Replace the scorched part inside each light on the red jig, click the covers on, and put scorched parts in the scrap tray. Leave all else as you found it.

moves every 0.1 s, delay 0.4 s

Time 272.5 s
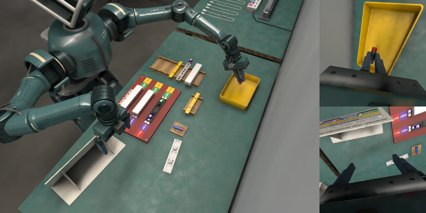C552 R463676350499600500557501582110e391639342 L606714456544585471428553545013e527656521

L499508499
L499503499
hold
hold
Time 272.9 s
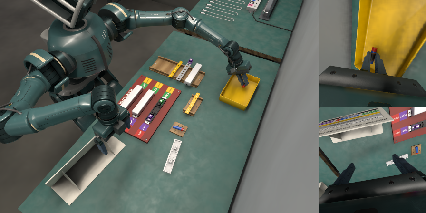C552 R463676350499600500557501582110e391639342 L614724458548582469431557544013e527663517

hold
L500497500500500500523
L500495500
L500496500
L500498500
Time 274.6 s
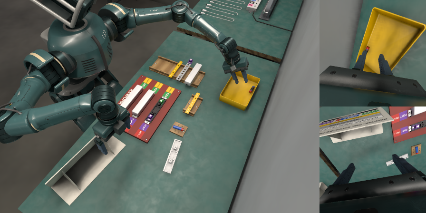C552 R463676350499600500557501582110e391639342 L603713450547585477419552527036e527655518

L457501469497477509500
L456501469497477509500
L456501469497478509500
L456501469497478509500
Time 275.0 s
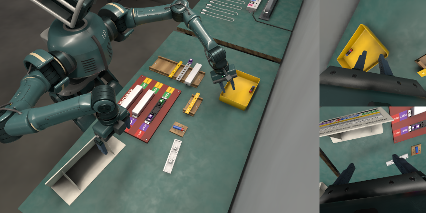C552 R463676350499600500557501582110e391639342 L587713439542590487410543499036e527649510

L457501469497477509500
L457501469497477509500
L456501468498478509500
L456500468498478509500e487499468
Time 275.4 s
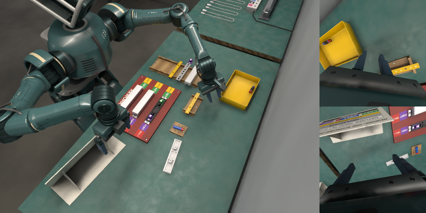C552 R463676350499600500557501582110e391639342 L565713424532595497411528463036e525647497

L456501468497477509500
L457502469497477509500
L458506469497479509500
L463511473497481508500
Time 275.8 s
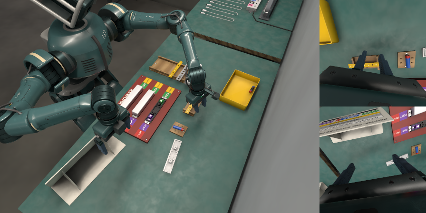C552 R463676350499600500557501582110e391639342 L546714410519598502426515434036e522648483

L475514482498485506500
L488514491499490503500
L496509497499495501500
L499504499
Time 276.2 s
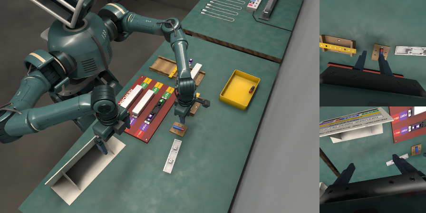C552 R463676350499600500557501582110e391639342 L530715398506600502447505415036e516649471

hold
hold
L500504501
L499510501
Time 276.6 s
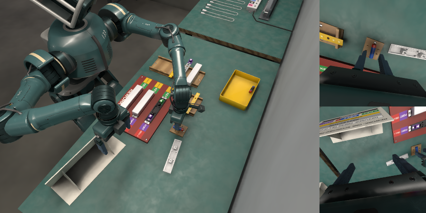C552 R463676350499600500557501582110e391639342 L522720393500600500462500407036e513653466

L498514501
L498515500
L499512500
L500507500
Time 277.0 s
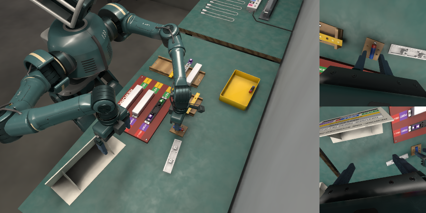C552 R463676350499600500557501582110e391639342 L522721393500600500462500408036e514653466

L500503500
hold
hold
L500503500500500501471
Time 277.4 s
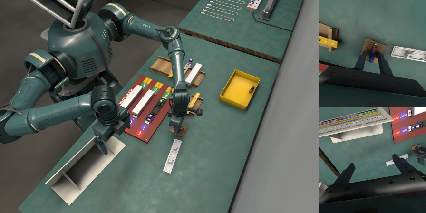C552 R463676350499600500557501582110e391639342 L522727393500600500462500408035e514656466

hold
hold
hold
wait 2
L500499500500502500500
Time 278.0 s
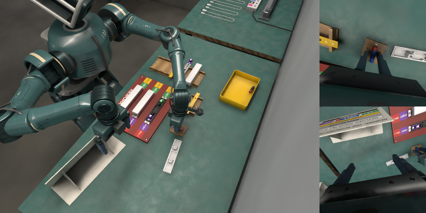C552 R463676350499600500557501582110e391639342 L522727393500600500462500407025e514657466

L500491500500505500500
L498481502500512500500
L494474506500523500500
L489476511500530500500
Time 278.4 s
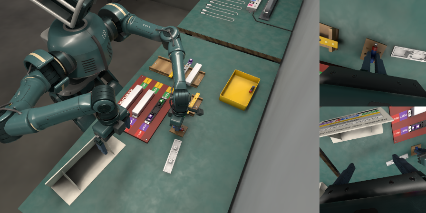C552 R463676350499600500557501582110e391639342 L522727393500600500462500408013e514657466

L486482516500532500500
L483488520500532500500
L481492522500532501500
L480496522500532501500
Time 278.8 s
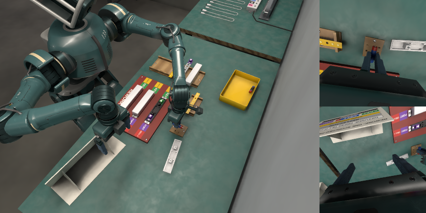C552 R463676350499600500557501582110e391639342 L521721394500600500449500414013e515653468

L480499522500533500500
L480500522500532500500
L480501522501532500500e505496515
L480504522501532501500e504497513
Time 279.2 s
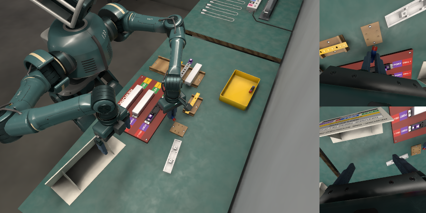C552 R463676350499600500557501582110e391639342 L514714401500600500415500447013e519648477

L480507522500532501500
L484510518500530500500
L489513513500526500500
L493512507500517501500
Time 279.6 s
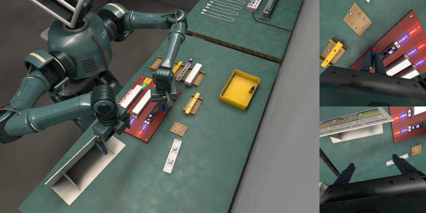C552 R463676350499600500557501582110e391639342 L505714412501600500400501500013e522647484

L497507502500508500500
hold
hold
hold
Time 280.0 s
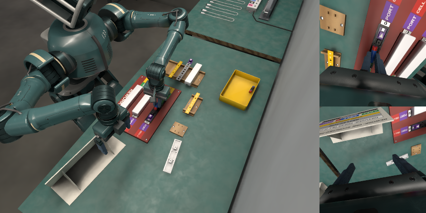C552 R463676350499600500557501582110e391639342 L498718420500600500410500543013e524649489

L500501500500499500500
L500503500500498500500
L500506500
L500507500
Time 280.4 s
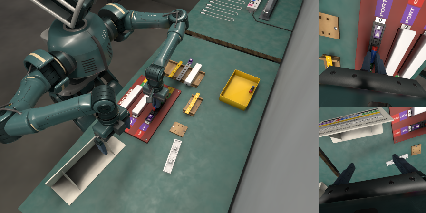C552 R463676350499600500557501582110e391639342 L497720421500600500413500550013e524650489

L500507500
L500507500
L500508500
L500510500
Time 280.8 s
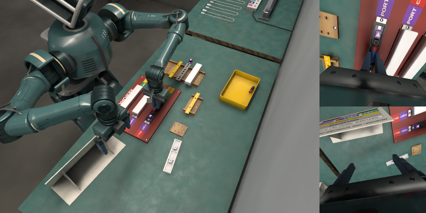C552 R463676350499600500557501582110e391639342 L497721421500600500412500548013e524650489

L500510501
L500510501
hold
hold
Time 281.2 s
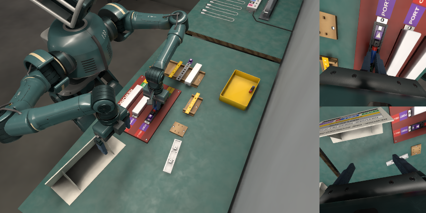C552 R463676350499600500557501582110e391639342 L497723420500600499412501548013e524651488

L501504501
L501501501
hold
hold
L500500500
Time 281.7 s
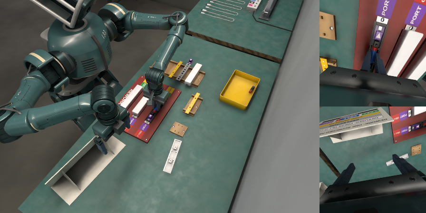C552 R463676350499600500557501582110e391639342 L497725420501600499412501548013e524652488

hold
hold
hold
L500500500500500500519
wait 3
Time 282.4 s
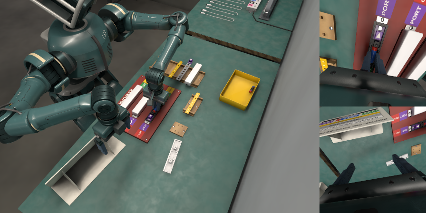C552 R463676350499600500557501582110e391639342 L497725420500600500412500548013e524652488

hold
L500494500
L501486501
L504479509
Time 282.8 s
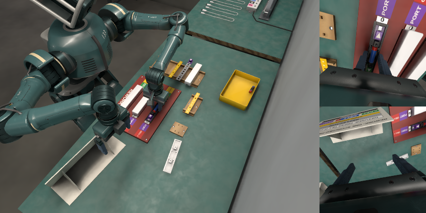C552 R463676350499600500557501582110e391639342 L497725420500600500412500548031e524652488

L508477520
L513481533
L516489543
L519495549
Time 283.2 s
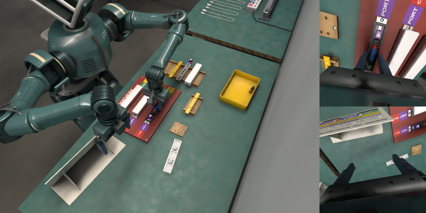C552 R463676350499600500557501582110e391639342 L497720421500600499412500548032e524651489

L520499550
L519500550501501500500e495502555
L519500549e491503554
L519500549e487507554
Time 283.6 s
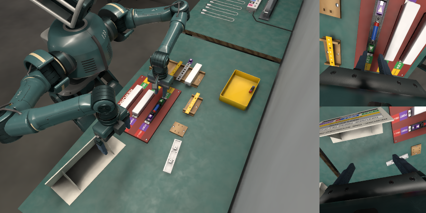C552 R463676350499600500557501582110e391639342 L503714436500600499412501548032e526647504

L519500549e482508555
L519501550
L519501549
L518506547
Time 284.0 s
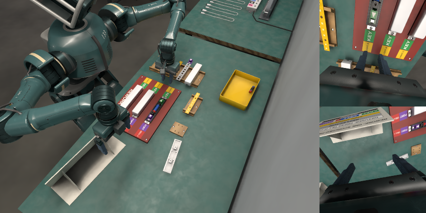C552 R463676350499600500557500582110e391639342 L512713458500600499413500549032e524649529

L516512541
L511516529
L506517515
L503511505
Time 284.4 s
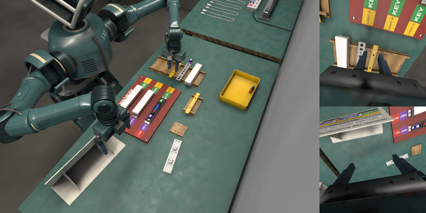C552 R463676350499600500557501582110e391639343 L520714480500600499413501549032e515654552

L501504501
hold
hold
L500506500
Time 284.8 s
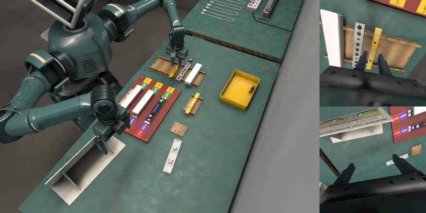C552 R463676350499600500557501582110e391639343 L524721490500600500413500549032e507659563

L500511501500501500500
L500513501
L500512500
L500507500
hold
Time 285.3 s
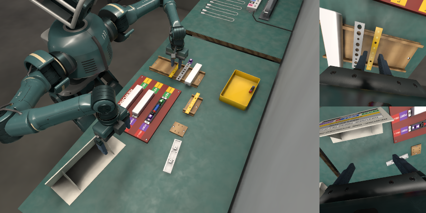C552 R463676350499600500557501582110e391639343 L524722490500600500413500549032e507660563

hold
hold
L500500499500500500481
hold
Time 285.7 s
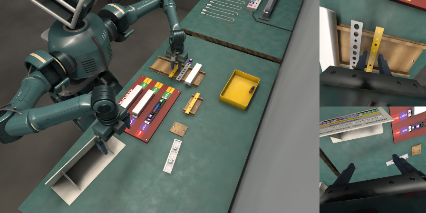C552 R463676350499600500557501582110e391639343 L524727491500600500413500550032e507661563

L500500500
hold
hold
hold
L500496500500500500495
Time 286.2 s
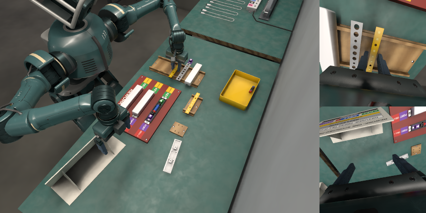C552 R463676350499600500557501582110e391639343 L524727490500600500413500550026e508660563

L500488500
L498479495
L495473486e508488490
L490475473
L485483460
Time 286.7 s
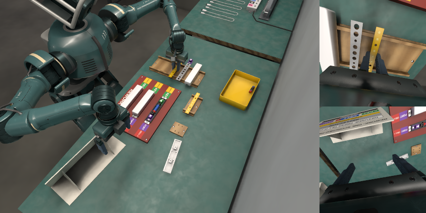C552 R463676350499600500557501582110e391639343 L524726491500600500413500550017e507660563

L481491453
L480496450
L481500450
L481501450e518489446
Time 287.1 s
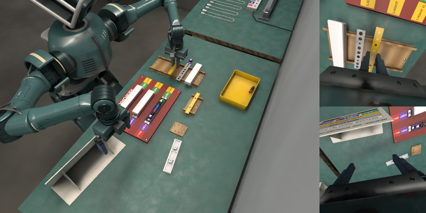C552 R463676350499600500557501582110e391639342 L522716484500600500413500550017e511656558

L480500450e513488444
L481499451
L481500450
L481501450
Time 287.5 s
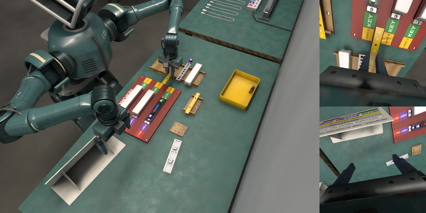C552 R463676350499600500557501582110e391639342 L514713463500600501413500550017e522651537

L481503452
L482507455
L486511464499499500500
L492514478
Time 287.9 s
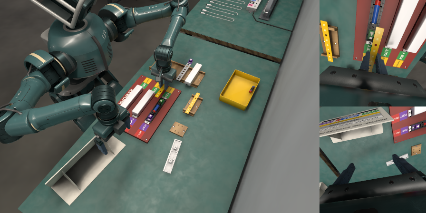C552 R463676350499600500557501582110e391639343 L505713441500600501413500550017e526647512

L497511491
L499506498
hold
hold
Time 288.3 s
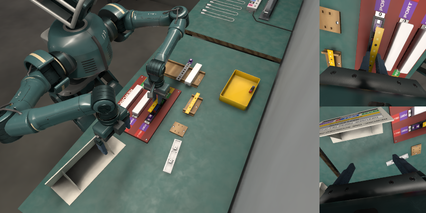C552 R463676350499600500557501582110e391639343 L497716422500600501413500549017e524649491

hold
L500502500
L500505500
L500506500
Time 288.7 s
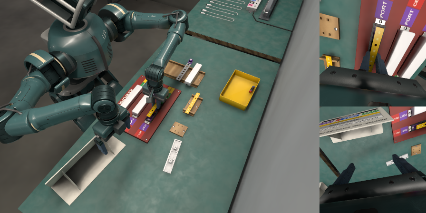C552 R463676350499600500557501582110e391639343 L496719420500600500413500549017e524650488

L500506500
L500507500
L500507500e500501499
Le499497498
hold
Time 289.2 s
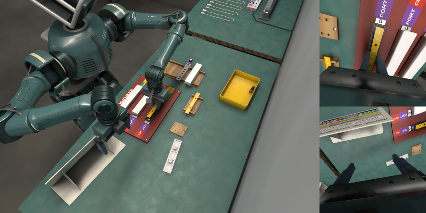C552 R463676350499600500557501582110e391639343 L496721420500600500413500549017e524651488

hold
hold
L500500500500500500523
hold
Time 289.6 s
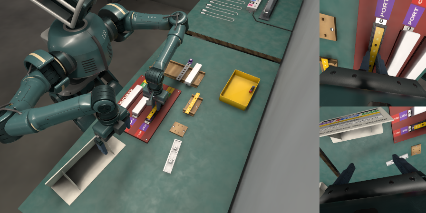C552 R463676350499600500557501582110e391639342 L496724420500600500413500549017e524652488

hold
hold
hold
hold
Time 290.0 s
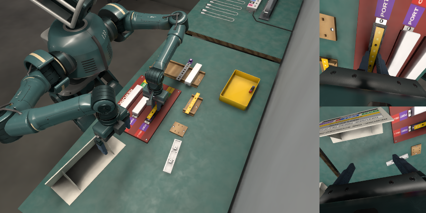C552 R463676350499600500557501582110e391639342 L496723420500600500413500549025e524651488

L500496500
L500488500
L503482505
L509479515
L516482527
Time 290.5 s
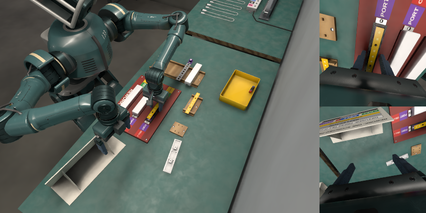C552 R463676350499600500557501582110e391639342 L496724420500600500413500549040e524651488

L523489537
L526495544
L527498546
L527499545
